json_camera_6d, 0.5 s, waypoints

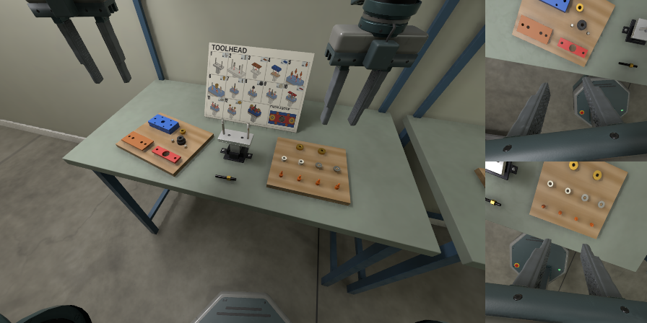R 210 -95 424, 0 65 76, 100 4 -4, 49. L -306 -199 454, 0 66 75, 100 -4 4, 55. Base. Head 2 49. Camera 1400, 0 -65 -76
{"right": {"position": [0.210, -0.095, 0.424], "rotation": [0.058, -0.755, 0.654, 0.998, 0.043, -0.038], "gripper": 0.049}, "left": {"position": [-0.306, -0.199, 0.454], "rotation": [-0.056, -0.754, 0.655, 0.998, -0.042, 0.037], "gripper": 0.055}, "base": [0.000, 0.000, 0.000], "head": [0.033, 0.855]}

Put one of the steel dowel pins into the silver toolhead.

{"right": {"position": [0.294, 0.003, 0.531], "rotation": [0.229, -0.732, 0.641, 0.973, 0.174, -0.149], "gripper": 0.030}, "left": {"position": [-0.237, -0.151, 0.606], "rotation": [-0.660, -0.570, 0.490, 0.752, -0.496, 0.434], "gripper": 0.030}, "base": [0.000, 0.000, 0.000], "head": [0.033, 0.855]}
